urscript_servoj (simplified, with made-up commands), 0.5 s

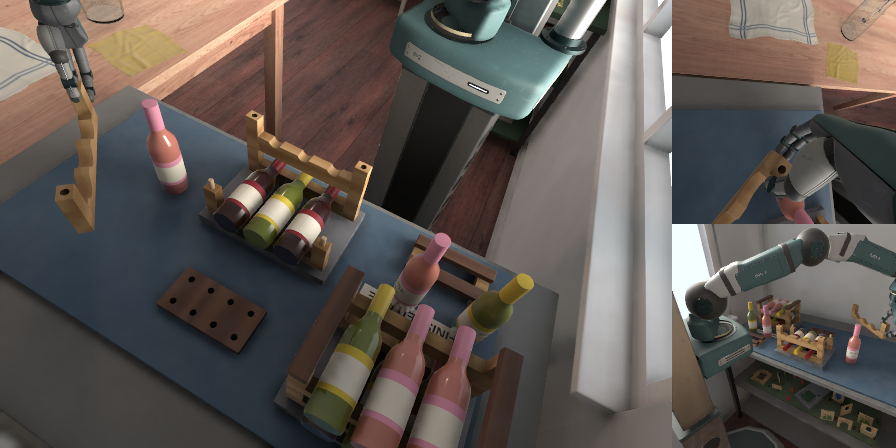R joints 36 62 48 70 87, 625 -375 1009, 34 50 -80, -44 -67 -60, 35, tips 15 22 124, 24 72 125, 7 72 125. Torso joints 718. Base. Camera 815 226 1427, -53 -27 -81, -61 78 13
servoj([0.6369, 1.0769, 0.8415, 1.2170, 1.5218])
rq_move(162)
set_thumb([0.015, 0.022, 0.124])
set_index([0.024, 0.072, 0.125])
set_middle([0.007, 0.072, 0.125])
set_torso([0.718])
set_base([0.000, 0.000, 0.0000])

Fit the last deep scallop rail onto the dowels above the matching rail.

servoj([0.4961, 0.7910, 1.2452, 1.1038, 1.3021])
rq_move(202)
set_thumb([0.015, 0.025, 0.124])
set_middle([0.007, 0.071, 0.125])
set_base([0.000, 0.000, -0.0001])
